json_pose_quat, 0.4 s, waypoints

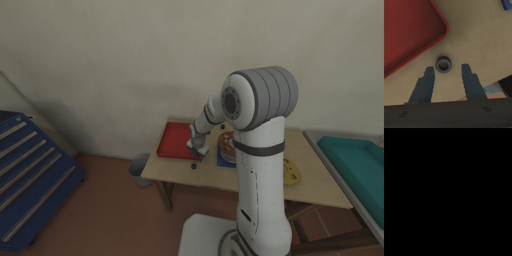R 435 211 84, 1 0 -100, -42 -91 0, 38. Base. Head 10 42. Camera 5 165 703, 73 13 -67, 18 -98 0
{"arm": {"position": [0.435, 0.211, 0.084], "rotation": [0.000, -0.977, 0.213, -0.003], "gripper": 0.038}, "base": [0.000, 0.000, 0.000], "head": [0.176, 0.734]}

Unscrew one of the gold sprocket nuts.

{"arm": {"position": [0.481, 0.148, 0.136], "rotation": [0.001, -0.842, 0.540, -0.004]}, "head": [0.174, 0.732]}
